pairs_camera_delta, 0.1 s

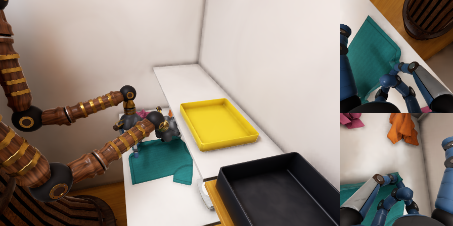R 23 114 1064, 30 29 91, 86 31 -39, 2, tips 0 -10 179, 140 0 161, -1 11 179, 26 0 113. L -194 168 1028, 4 93 36, -96 13 -23, 0, tips 0 5 175, 139 0 161, -6 -14 181, 26 0 113. Camera 1615, 3 -81 -59

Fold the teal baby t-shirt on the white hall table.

R: position x=+5 y=+9 z=-11 rotation rx=-0.1 ry=+0.0 rz=+0.1 grip=-2 thumb thumb_x=+0 thumb_y=+6 thumb_z=-4 index index_x=+0 index_y=+0 index_z=+0 middle middle_x=+1 middle_y=-7 middle_z=-3 ring ring_x=+0 ring_y=+0 ring_z=+1 | L: position x=+3 y=+5 z=-8 rotation rx=+2.7 ry=-0.3 rz=+0.6 thumb thumb_x=+0 thumb_y=-2 thumb_z=-1 index index_x=+0 index_y=+0 index_z=-1 middle middle_x=+1 middle_y=+4 middle_z=-2 ring ring_x=+0 ring_y=+0 ring_z=+0
